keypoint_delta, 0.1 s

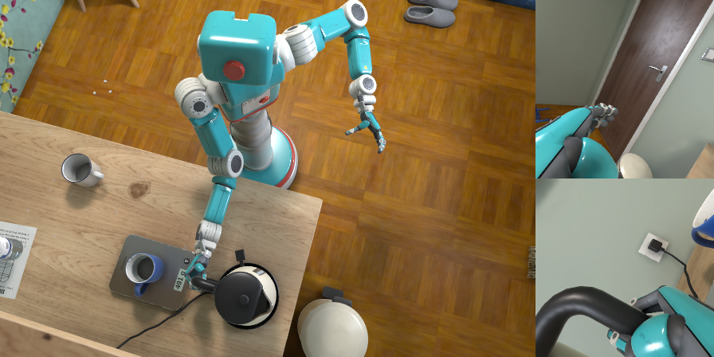R -198 1041 -21, 46 -48 -75, -83 8 -56, 0, tips 8 24 80, 14 32 81, 4 29 79, -7 28 78, -20 39 71. L 236 1054 363, -51 17 -84, -86 0 51, 63, tips 10 20 75, 13 -82 75, 2 -81 76, -9 -82 73, -19 -79 59. Camera 1187, -3 97 24, 100 3 0

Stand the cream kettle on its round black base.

R503505499494493501495495501t511532479i499486492m500498499l501499500 L500500500t500500499m500499500r500500500l500500500
